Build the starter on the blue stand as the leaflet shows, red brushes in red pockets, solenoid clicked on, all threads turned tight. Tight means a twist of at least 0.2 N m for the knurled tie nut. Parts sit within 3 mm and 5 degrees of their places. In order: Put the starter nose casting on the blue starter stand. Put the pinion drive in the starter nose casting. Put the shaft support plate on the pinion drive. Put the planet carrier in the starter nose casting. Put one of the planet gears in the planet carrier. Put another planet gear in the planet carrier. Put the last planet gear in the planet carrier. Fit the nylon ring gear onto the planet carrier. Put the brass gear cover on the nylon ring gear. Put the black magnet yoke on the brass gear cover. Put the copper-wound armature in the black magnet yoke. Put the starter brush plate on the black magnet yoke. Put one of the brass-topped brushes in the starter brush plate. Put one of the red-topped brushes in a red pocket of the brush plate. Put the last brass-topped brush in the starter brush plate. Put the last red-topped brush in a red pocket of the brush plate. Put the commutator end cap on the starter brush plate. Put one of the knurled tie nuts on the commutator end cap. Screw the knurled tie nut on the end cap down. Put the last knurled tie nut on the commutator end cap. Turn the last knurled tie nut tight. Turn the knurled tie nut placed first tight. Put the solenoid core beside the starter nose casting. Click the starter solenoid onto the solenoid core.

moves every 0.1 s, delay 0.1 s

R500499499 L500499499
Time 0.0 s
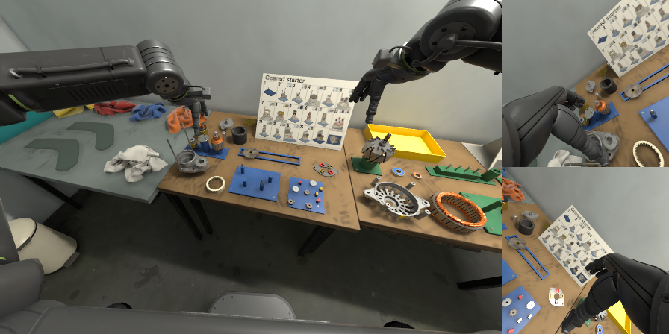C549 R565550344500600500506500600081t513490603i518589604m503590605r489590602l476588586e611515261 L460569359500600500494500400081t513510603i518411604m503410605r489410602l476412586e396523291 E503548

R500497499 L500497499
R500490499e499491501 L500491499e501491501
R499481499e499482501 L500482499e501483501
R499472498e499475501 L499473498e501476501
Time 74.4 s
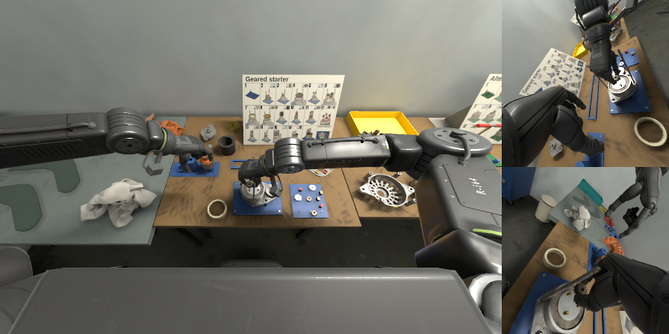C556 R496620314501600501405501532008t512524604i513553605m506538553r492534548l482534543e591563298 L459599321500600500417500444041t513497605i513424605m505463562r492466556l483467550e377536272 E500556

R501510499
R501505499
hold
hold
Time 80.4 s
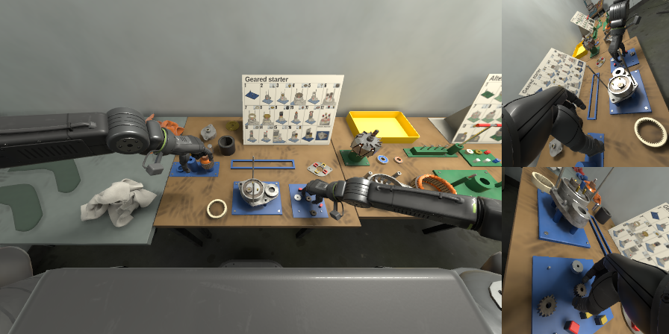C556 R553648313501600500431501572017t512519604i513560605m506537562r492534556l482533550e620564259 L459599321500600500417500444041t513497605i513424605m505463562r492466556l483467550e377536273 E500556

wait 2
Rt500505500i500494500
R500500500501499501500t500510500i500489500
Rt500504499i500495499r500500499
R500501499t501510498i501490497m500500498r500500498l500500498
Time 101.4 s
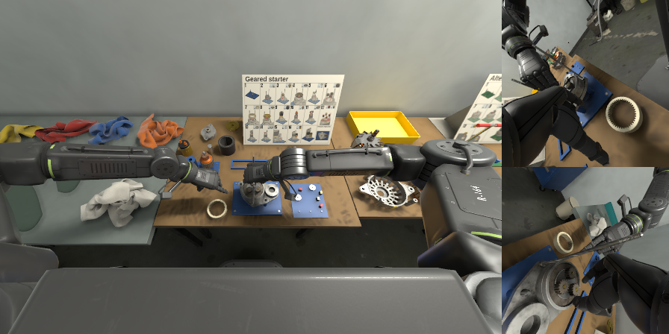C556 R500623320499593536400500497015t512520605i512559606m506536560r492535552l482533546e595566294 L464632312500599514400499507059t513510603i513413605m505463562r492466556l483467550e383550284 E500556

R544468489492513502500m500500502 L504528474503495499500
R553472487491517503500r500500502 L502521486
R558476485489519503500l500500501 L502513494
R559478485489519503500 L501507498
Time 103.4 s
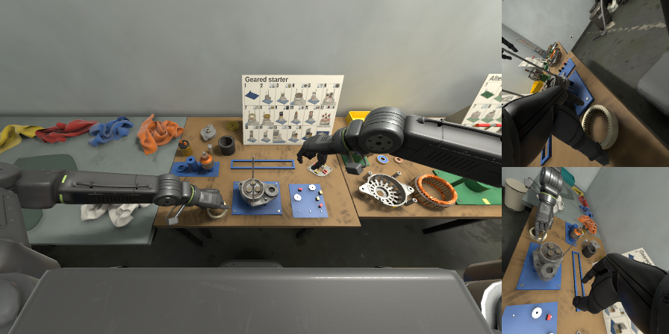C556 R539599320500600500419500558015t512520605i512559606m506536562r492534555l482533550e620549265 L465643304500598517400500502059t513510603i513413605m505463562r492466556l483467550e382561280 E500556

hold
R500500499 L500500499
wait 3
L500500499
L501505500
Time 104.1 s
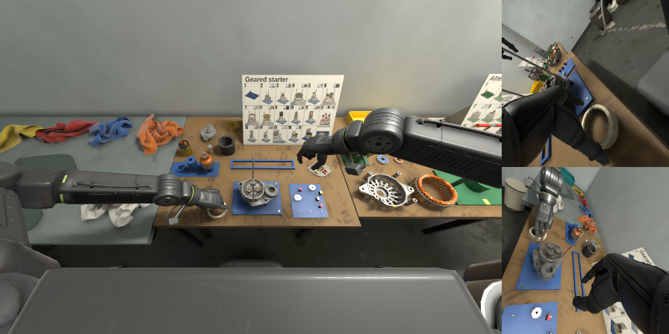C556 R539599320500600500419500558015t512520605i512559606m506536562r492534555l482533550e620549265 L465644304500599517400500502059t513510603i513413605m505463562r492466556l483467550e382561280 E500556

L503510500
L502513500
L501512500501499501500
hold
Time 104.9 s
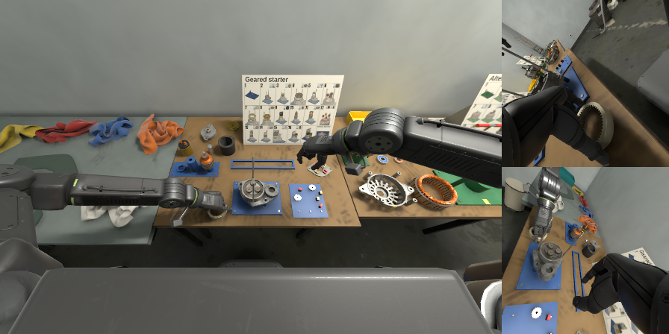C556 R539599320500600500419500558015t512520605i512559606m506536562r492534555l482533550e620549265 L466649304500598518400499501059t513510603i513413605m505463562r492466556l483467550e383565281 E500556

hold
Lt500494501i500503501
L499500499500500499500t500492501i500509501
Lt500492501i500510501
Lt500495500i500503499
L500500500t500496501i500499500
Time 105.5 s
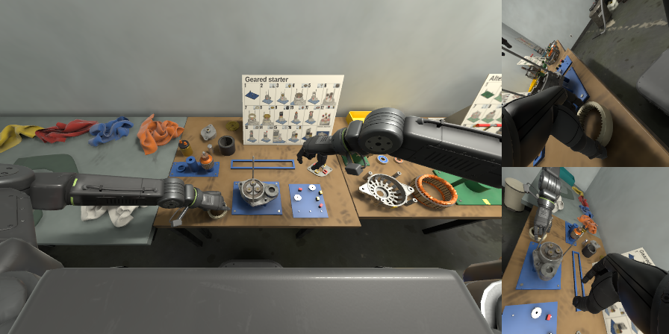C556 R539599320500600500419500558015t512520605i512559606m506536562r492534555l482533550e620549265 L466649304500598517400500501049t513504604i513421606m505463562r492466556l483467550e383564281 E500556

Lt500491501i500505501m500500498r500500498l500500499
L501500499t500487501i500513502m500500497l500500498
Li500515502r500500497
L500499499t500487501i500515501m500500497l501500498
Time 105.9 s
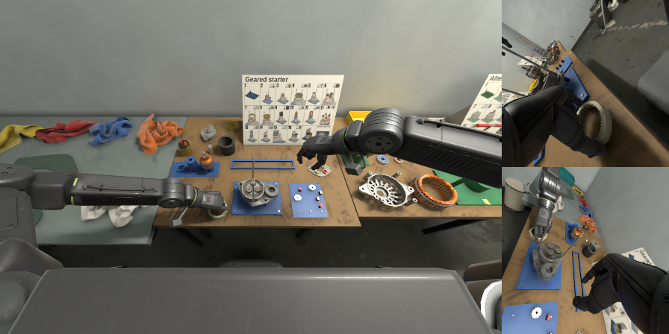C556 R539599320500600500419500558015t512520605i512559606m506536562r492534555l482533550e620549265 L466649305500598517400500501047t513501605i513420606m505463561r492466554l482467549e383564281 E500556

L500497499m500500497r500500498l501500498
L500489499t500486501i501514501r500500498
L500479499m500500497r499500498l500500498
L500465499
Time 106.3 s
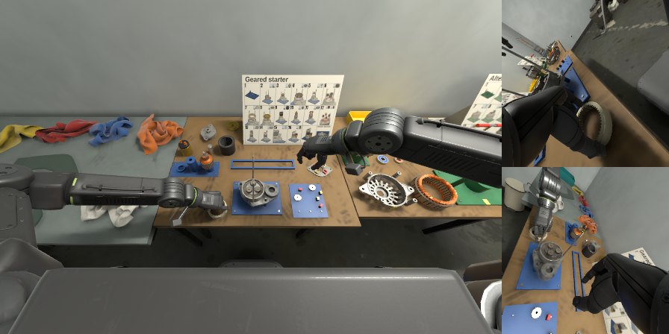C556 R539599320500600500419500558015t512520605i512559606m506536562r492534555l482533550e620549265 L466648304500599517400500501047t513502605i512422606m505463557r492466552l483467546e383564281 E500556

L500453499t501485501m500500497r500500498l500500498
L500445499e490470492
L500441499e491469491
L501439499m500499499r500499498l500499499e491470490
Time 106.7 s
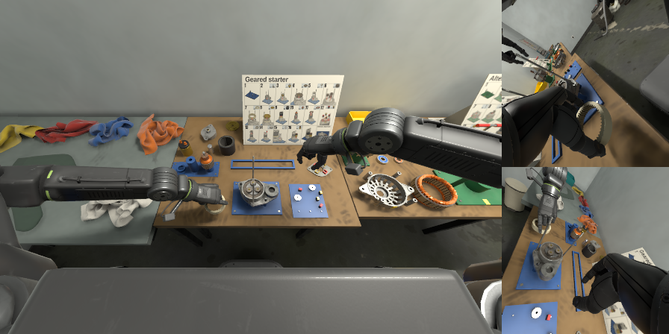C556 R539599320500600500419500558015t512520605i512559606m506536562r492534555l482533550e620549265 L466633305500598518400500501047t512501605i513421606m506463554r492466550l482467545e380556278 E500556

L501439499e492473489
Re500498502 L500439499e493475489
L501442501
L505461510
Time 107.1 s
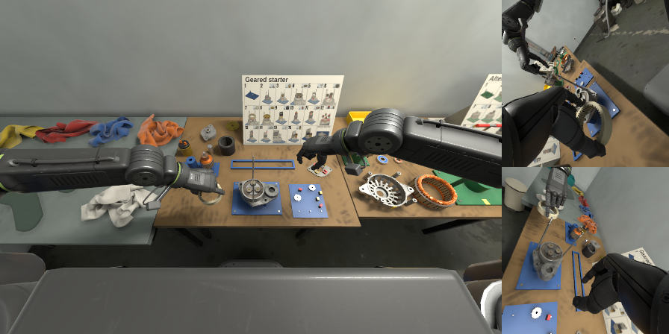C556 R539600320500600500419500558015t512520605i512559606m506536562r492534555l482533550e620549265 L466612305500598518400500501047t513501605i513421606m506462553r492465548l482466544e376546274 E500556

L509485520m500500499r499499499l500499499
L514514527
L519533527
L531537520e531512542
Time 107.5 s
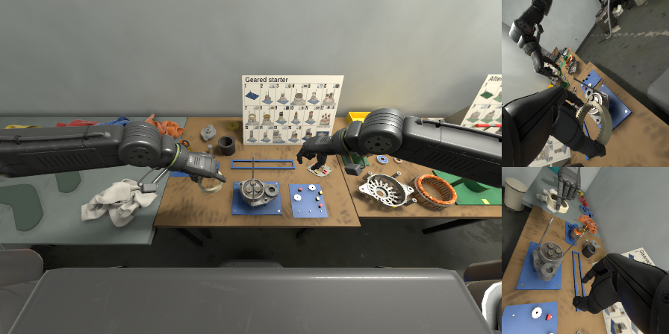C556 R539599320500600500419500558015t512520605i512559606m506536562r492534555l482533550e620549266 L468604311500599517400500501047t513501605i513421606m506462553r491465547l482465543e379543278 E500556

L543529513e539511546
L554516506e544509546
Re500501500 L559507502e547509542
L555509499
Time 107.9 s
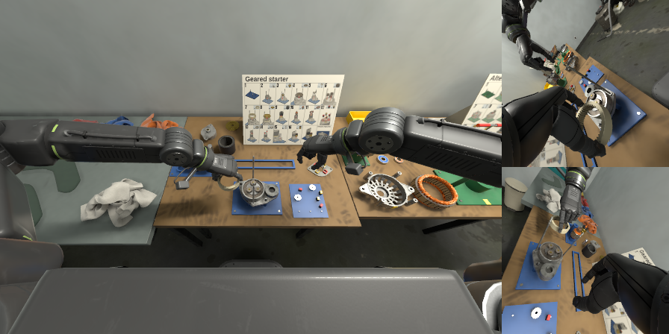C556 R539599320500600500419500558015t512520605i512559606m506536562r492534555l482533550e620549265 L482614316500599517400500501047t513501605i513421606m506462552r491465547l482465543e391546293 E500556

L546515498
L529519498
L513518498
L503513499
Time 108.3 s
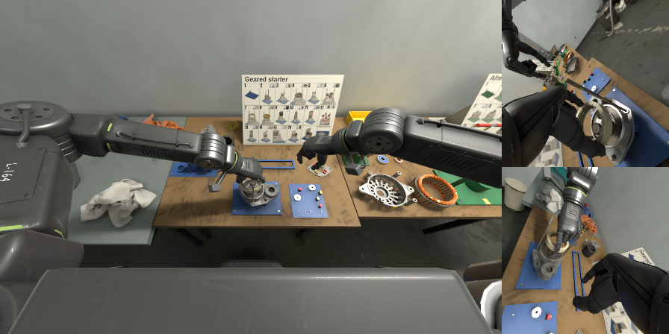C556 R539599320500600500419500558015t512520605i512559606m506536562r492534555l482533550e619549265 L498619316500599517400500501047t513501605i513421606m506462552r491465547l482465543e405551303 E500556

L499508499
hold
L500501499
hold
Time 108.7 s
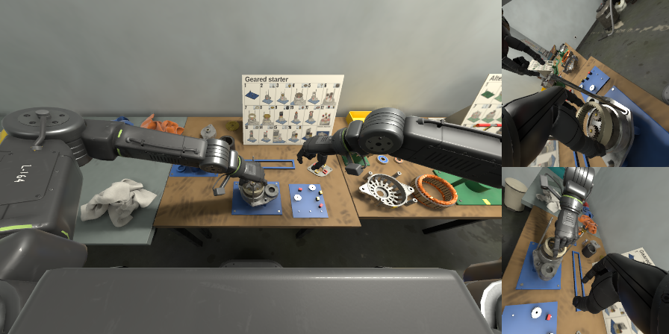C556 R539599320500600500419500558015t512520605i512559606m506536562r492534555l482533550e620549265 L499623316500599517400500501047t513501605i513421606m506462552r491465547l482465543e406554303 E500556

hold
hold
hold
L498499498501500500500
hold
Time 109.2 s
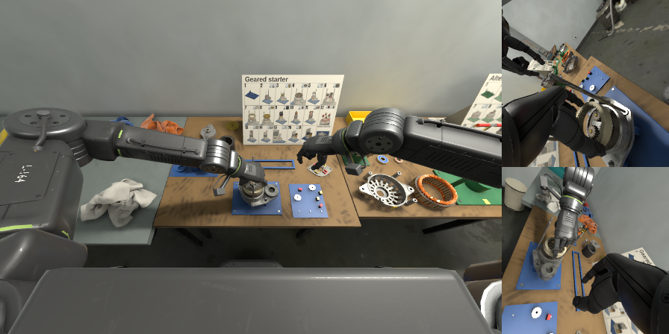C556 R539599320500600500419500558015t512520605i512559606m506536562r492534555l482533550e620549265 L500623316500598517400500501047t513501605i513421606m506462552r491465547l482465543e406554303 E500556

hold
L499500498
L499502498
L499505498
L499506499
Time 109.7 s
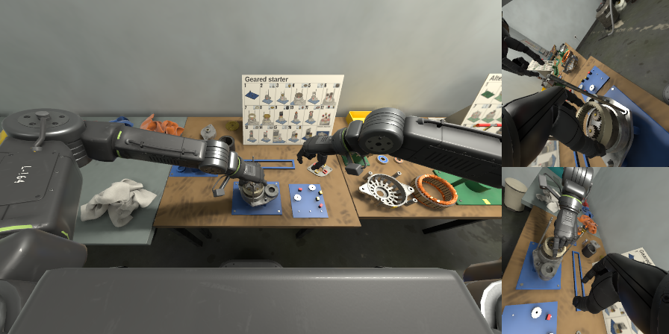C556 R539599320500600500419500558015t512520605i512559606m506536562r492534555l482533550e620549265 L499623316500598518400500501047t513501605i513421606m506462552r491465547l482465543e406555303 E500556

L499507499
L500506499
L500506499
L500506499
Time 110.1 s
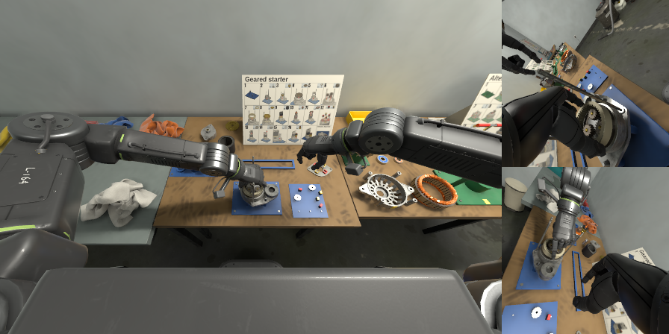C556 R539599320500600500419500558015t512520605i512559606m506536562r492534555l482533550e620549265 L499625316500598518400500501047t513501605i513421606m506462552r491465547l482465543e406556303 E500556

L499507499
L499507498
L499505498
hold
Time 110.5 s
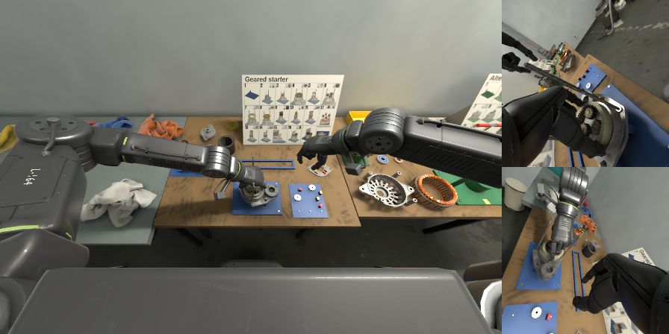C556 R539599320500600500419500558015t512520605i512559606m506536562r492534555l482533550e620549265 L499628316500598518400500501047t513501605i513421606m506462552r491465547l482465543e407558303 E500556

hold
Lt502489501i500511501
L500500500t501496501i500504501
Lt500501500i500499500
Lt500501500i500499500
Lt500501500i501498500
L499500499t500502500i500498500
L499499499t500503500i500498500
L499496499m500500501r500500501l500500501
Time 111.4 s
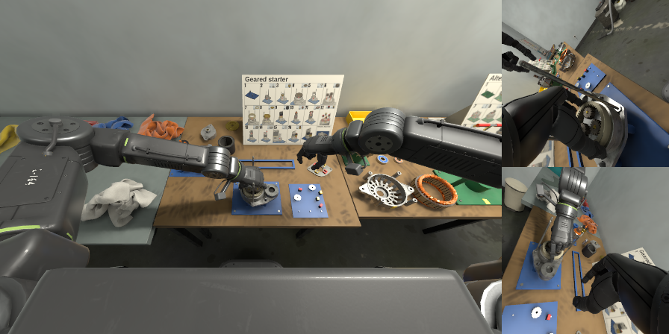C556 R539599320500600500419500558015t512520605i512559606m506536562r492534555l482533550e620549265 L499628316500598518400500501052t513504604i513418606m506462552r491465547l482465543e407559303 E500556

L499489499i500499500m500501502
L497481499i500499500m500501504r500500503l500500502
L485478498i500498500m500501506r500501503l500501503
L470478498m500501506e474476486
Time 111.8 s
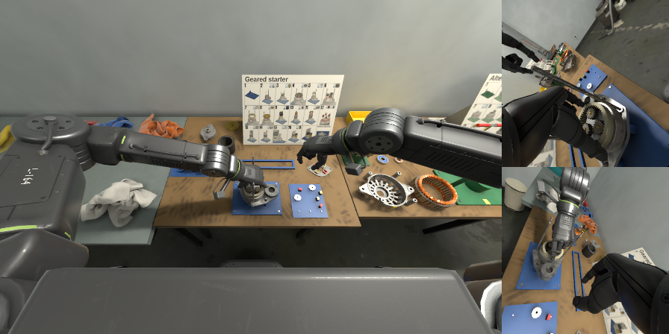C556 R539599320500600500419500558015t512520605i512559606m506536562r492534555l482533550e620549265 L499625316500598518400500501055t512507604i513416606m506463554r491465548l482465544e406557303 E500556

L458480499t500501500m500500505r500502503l501501504
L454480500499498500500i500499500m500500503r500502503
L459477501498492500500i500499500m500499502l501501503
L467473502496486499500r500500502
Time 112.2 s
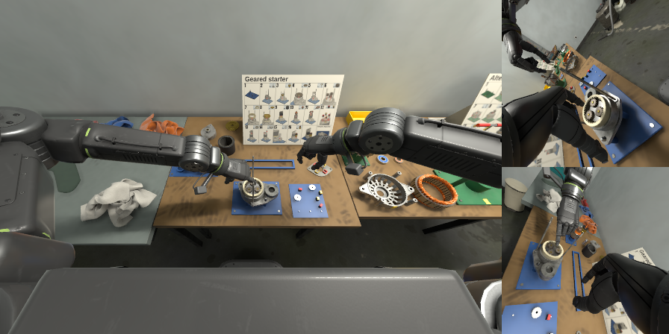C556 R539599320500600500419500558015t512520605i512559606m506536562r492534555l482533550e620549265 L487618316501598518400501500056t512507604i513415605m506464561r491467552l482467548e395548296 E500556

L476468502494482499500
L480465503494481499500l500500501
L482463503494481499500r500499501
L481464504494481499500e487484482
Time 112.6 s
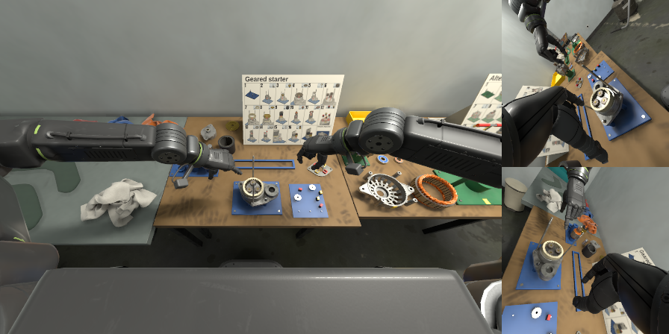C556 R539599320500600500419500558015t512520605i512559606m506536562r492534555l482533550e620549265 L477607317499599513402501481057t512508604i513414605m506463562r491467554l482467550e386544287 E500556

L478467504494481498500e486486479
L473472505494481498500
L469486506495481498500
L467499506495482499500
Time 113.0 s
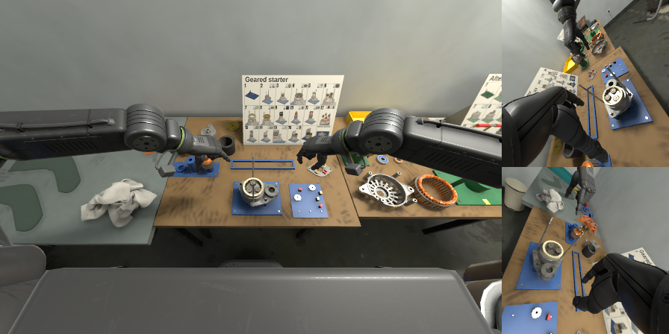C556 R539599320500600500419500558015t512520605i512559606m506536562r492534555l482533550e620549265 L469595319499600505409501458057t512508604i513414605m506463562r492466555l482467550e380539279 E500556

L475510504496487500500
L485514502
L494512501
L498508500
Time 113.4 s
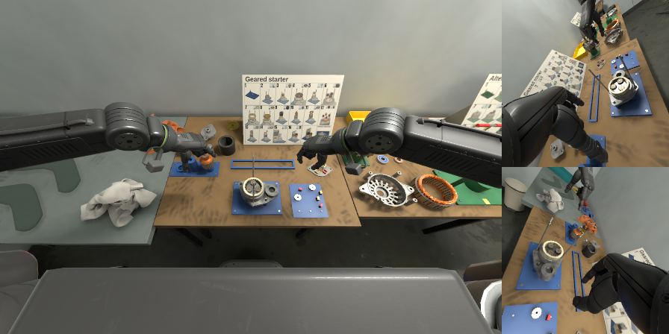C556 R539599320500600500419500558015t512520605i512559606m506536562r492534555l482533550e620549265 L460597321500600500417500444057t512508604i513414605m506463562r492466555l482467550e376541273 E500556

hold
hold
hold
B501500500
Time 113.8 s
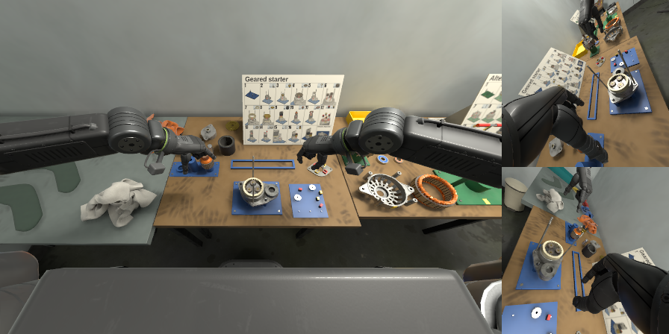C556 R539599320500600500419500558015t512520605i512559606m506536562r492534555l482533550e620549265 L459599321499600500418499443057t512508604i513414605m506463562r492466555l482467550e376542273 E500556

B507503500
B519507501
B532512501
B541516501
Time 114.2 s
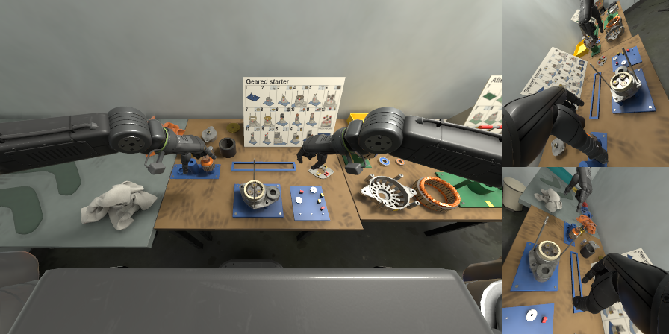C556 R539599321500600500419500558015t512520605i512559606m506536562r492534555l482533550e620550266 L459598322499600500418500443057t512508604i513414605m506463562r492466555l482467550e376542273 E500556

B546518501
B547518501
B544517501
B536514501
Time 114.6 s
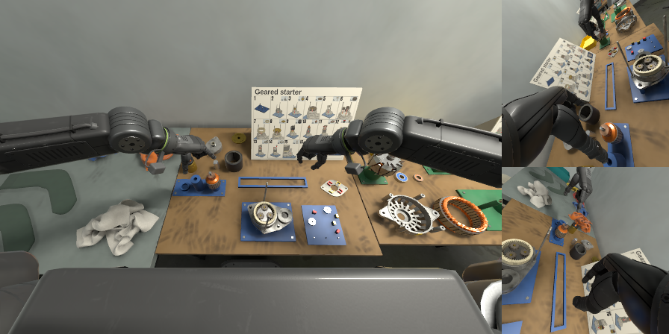C557 R539599320500600499419501558015t512520605i512559606m506536562r492534555l482533550e621549262 L460599321499600499417499444057t512508604i513414605m506463562r492466555l482467550e377542270 E500556

B524509501
B511504501
L502498495501500500500
L502498496
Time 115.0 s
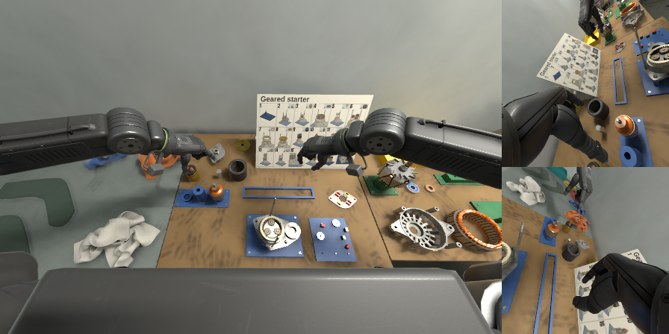C557 R539599319501600500419501558015t512520605i512559606m506536562r492534555l482533550e621549263 L460599320500600500417499444057t512508604i513414605m506463562r492466555l482467550e376542271 E500556

hold
hold
hold
hold
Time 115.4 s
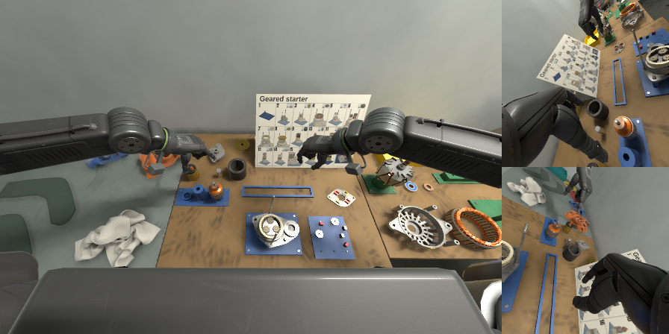C556 R539599320500600500419500558015t512520605i512559606m506536562r492534555l482533550e620549265 L459599321500600500417500444057t512508604i513414605m506463562r492466555l482467550e376542273 E500556

hold
hold
hold
hold
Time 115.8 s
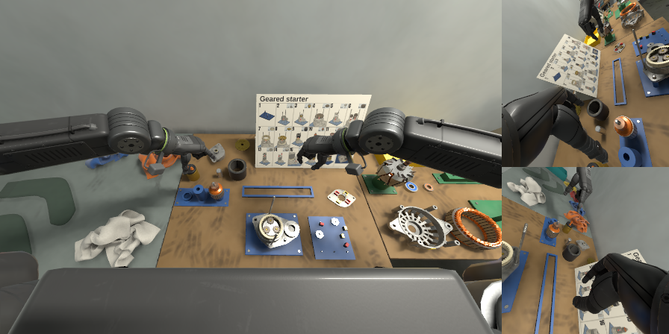C556 R539599320500600500419500558015t512520605i512559606m506536562r492534555l482533550e620549265 L459599321500600500417500444057t512508604i513414605m506463562r492466555l482467550e376542273 E500556

R508496496500499500500t500501500i500498500 L503505507t500501500i500498500
R518491491500498500500 L507510515501501501500t500502499i500498499
R532485485500497500500 L513518527502501501500
R542481481500496500500 L517524537503502502500
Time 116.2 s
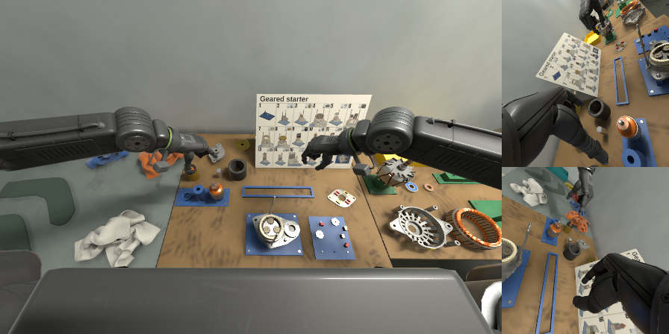C556 R543597318500600500418500557014t512521605i513558606m506536562r492534555l482533550e621549262 L461601325499600501417500444058t512509603i513415605m506463562r492466555l482467550e377542275 E500556

R548479479500495500500 L520529544504502502500
R547481479500495501500 L521531547504502502500
R535491484 L521532548504502501500e536511539
R522502490499498500500 L521532549504502502500
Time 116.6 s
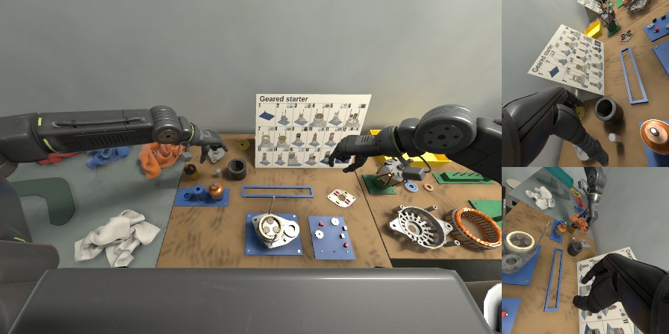C556 R559591311500600501415499553013t512521605i513558606m506536562r492534555l482533550e625547244 L468612340497600504416499446058t512510603i513416605m506463562r492466555l482467550e386545288 E500556

R510507495 L521532549505502502500
R503506498 L521532550505502502500
R500503499 L520532549505502502500
L521531549505501502500
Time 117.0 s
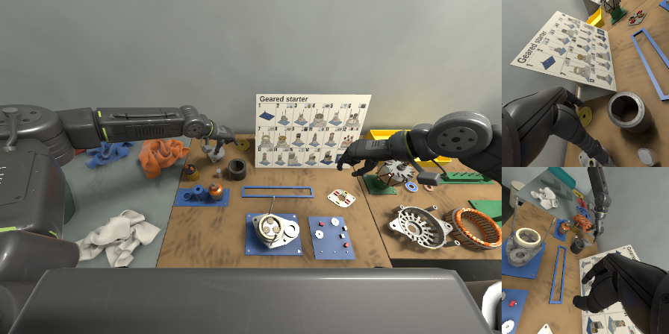C556 R563593309500600500414500552013t512521605i513558606m506536562r492534555l482533550e626547238 L475623358495600508414499449058t512510603i513416605m506463562r492466555l482467550e401550300 E500556

L521531549505501502500
L521532549505502502500
L519532547505502501500
L517531542505502501500
